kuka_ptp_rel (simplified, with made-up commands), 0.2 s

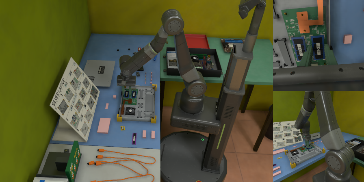R joints -18 29 103 0 48 97, 462 62 31, 0 0 -100, 98 18 0, 28. Torso joints 374. Base. Camera 95 1314 1151, 18 -74 -65, -97 -24 0

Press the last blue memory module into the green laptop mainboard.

PTP_REL {A1 -0.06, A2 0.55, A3 0.31, A4 -0.15, A5 -0.95, A6 0.16}
GRIP(0.0)
